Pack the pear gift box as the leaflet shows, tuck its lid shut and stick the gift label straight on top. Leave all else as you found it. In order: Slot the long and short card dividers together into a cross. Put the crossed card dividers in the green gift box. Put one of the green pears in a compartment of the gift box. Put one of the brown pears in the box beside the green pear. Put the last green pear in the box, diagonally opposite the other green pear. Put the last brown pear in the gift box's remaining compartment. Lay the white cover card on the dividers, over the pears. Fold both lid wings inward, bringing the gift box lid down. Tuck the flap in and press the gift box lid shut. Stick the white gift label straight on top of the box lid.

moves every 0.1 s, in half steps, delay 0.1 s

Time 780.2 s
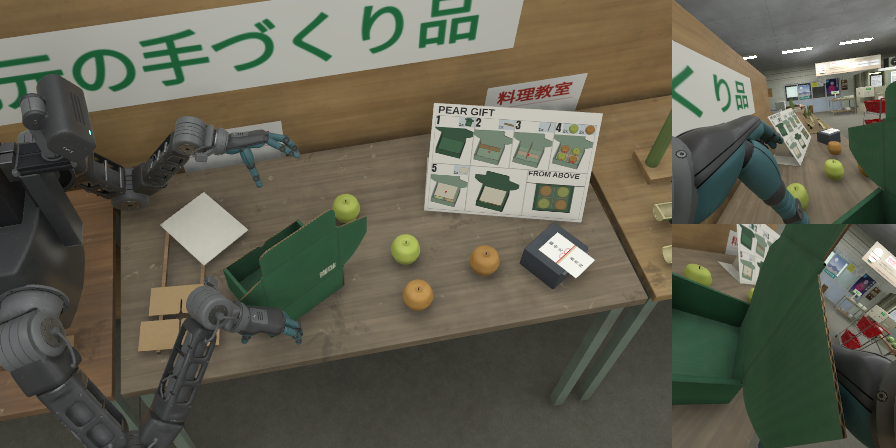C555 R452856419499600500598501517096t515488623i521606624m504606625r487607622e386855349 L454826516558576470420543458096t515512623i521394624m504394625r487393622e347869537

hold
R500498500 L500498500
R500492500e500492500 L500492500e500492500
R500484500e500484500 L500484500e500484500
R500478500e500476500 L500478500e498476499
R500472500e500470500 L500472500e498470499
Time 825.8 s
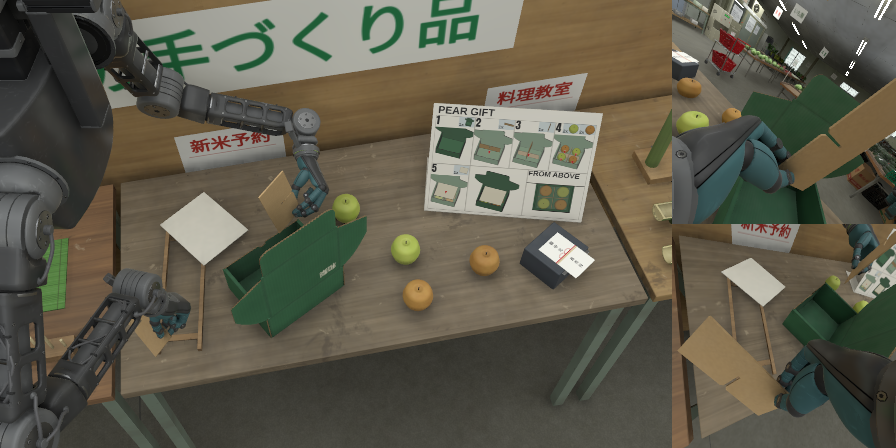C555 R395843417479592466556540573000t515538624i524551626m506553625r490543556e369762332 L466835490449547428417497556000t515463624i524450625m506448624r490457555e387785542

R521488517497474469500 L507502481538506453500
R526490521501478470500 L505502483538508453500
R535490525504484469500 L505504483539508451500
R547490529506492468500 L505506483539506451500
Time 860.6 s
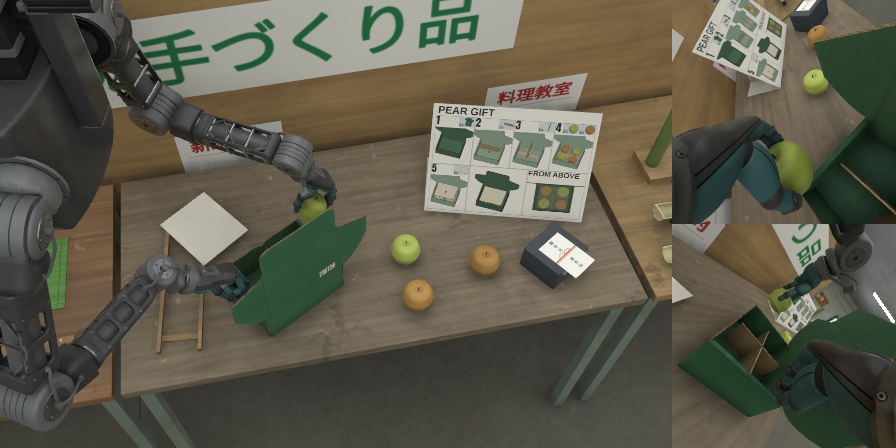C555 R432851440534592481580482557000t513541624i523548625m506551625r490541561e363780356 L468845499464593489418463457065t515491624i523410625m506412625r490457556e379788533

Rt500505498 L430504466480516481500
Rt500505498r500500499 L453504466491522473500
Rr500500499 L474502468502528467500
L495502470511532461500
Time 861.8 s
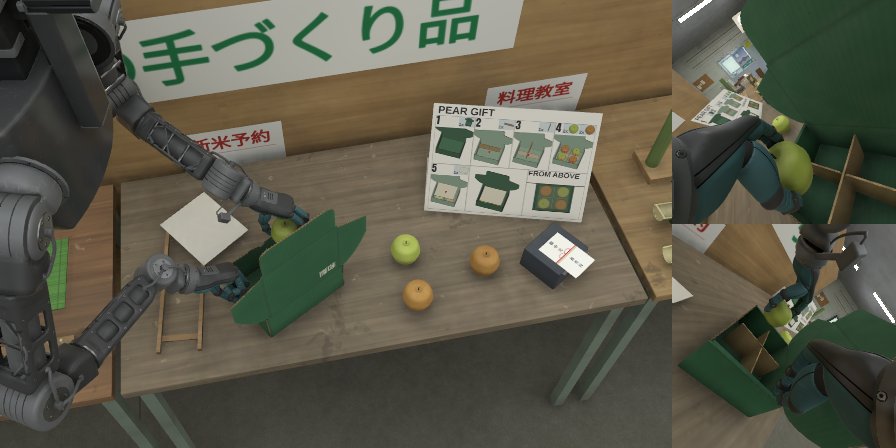C555 R432851440534592481580482557000t513541624i523548625m506551625r490541560e363780356 L458847485510599500401510501065t515491624i523410625m506412625r490457556e359783542

hold
Ri501502500 L501526503
L503552503
L503566503
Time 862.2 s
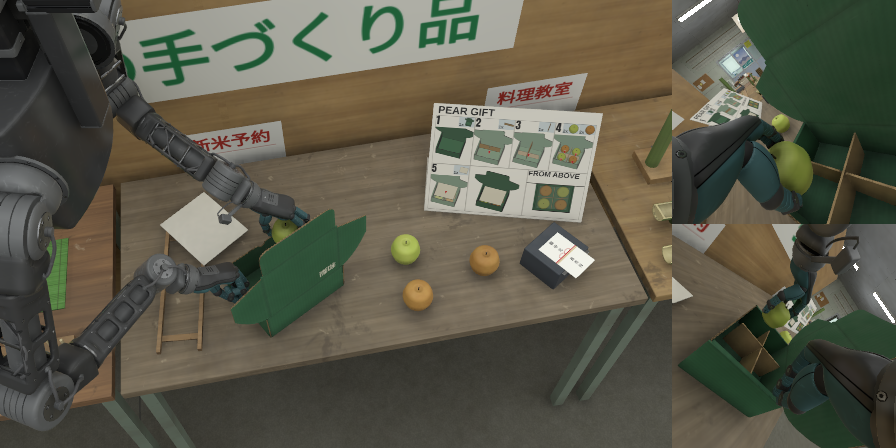C555 R432851440534592481580482557000t513541624i523547625m506551625r490541560e363780356 L458852485510599500401510500065t515491624i523410625m506412625r490457556e359784540

L502564501
L500566500
L500564500
L500558500
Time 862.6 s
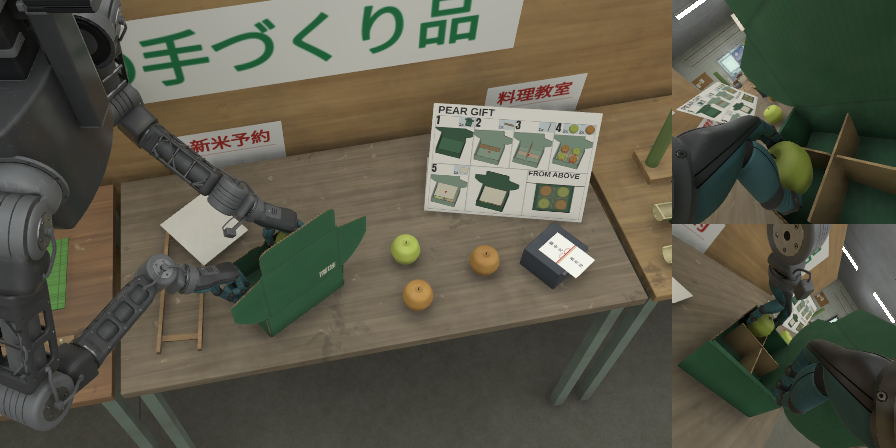C555 R432851440534592481580482557000t513541624i523547625m506551625r490541560e363780356 L459866486510599500401510500065t515491624i523410625m506412625r490457556e361785536

L500552500
L500544500
L501534498t500492500i500504501m500506500
L500520500t500497500i500501500m500502500
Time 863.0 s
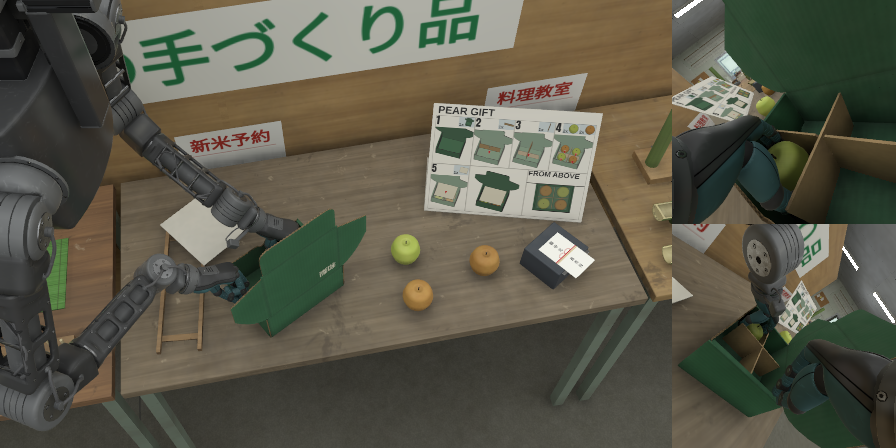C555 R432851440534592481580482557000t513541624i523547625m506551625r490541560e363780356 L459876486510599500401510500065t515491624i523410626m506411625r490457556e363787531

Lt500501500i500499500m500499500
Lt500503500i500496500m500497500
Lt500503500i500496500m500496500
Li500498500
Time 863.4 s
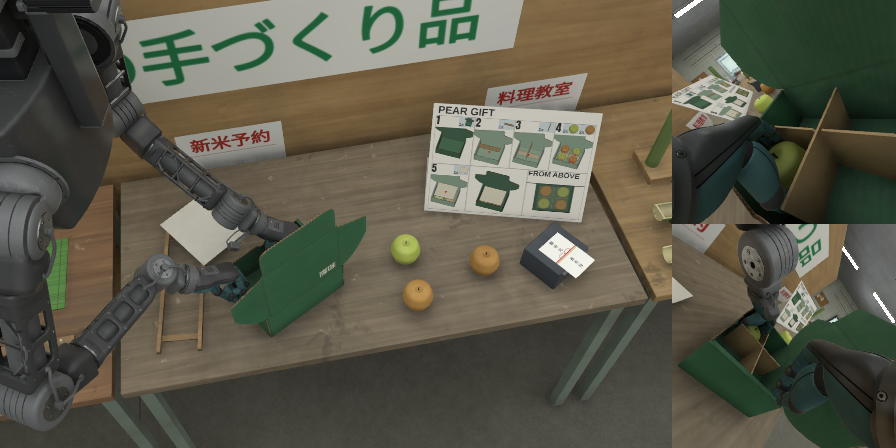C555 R432851440534592481580482557000t513541624i523547625m506551625r490541560e363780356 L459877486510599500401510500072t515494624i523406626m506409626r490457556e363787531

Li500503500m500500499
Lm500501500
hold
hold
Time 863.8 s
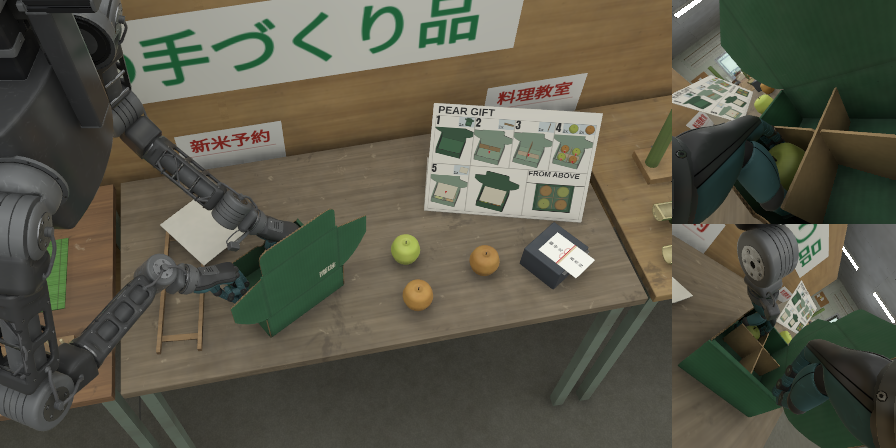C555 R432851440534592481580482557000t513541624i523547625m506551625r490541560e363780356 L459877486510599500401510500072t515496624i523409626m506408625r490457556e363787531

R472500461
R442500423
R425502397e465438415
R427500402e472434418
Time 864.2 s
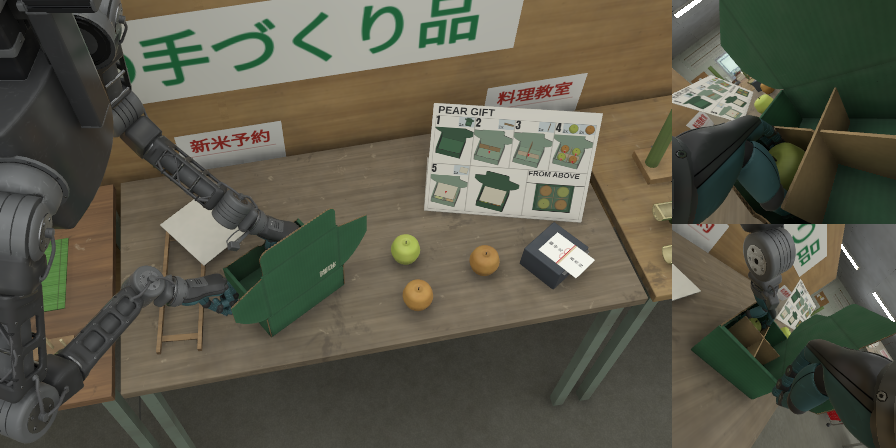C555 R423851428534592481580482557000t513541624i523547625m506551625r490541560e358772345 L459877485510599500401510500072t515496624i523409626m506408626r490457556e363787531

R430500406
R432502411
R456502442
R485500479
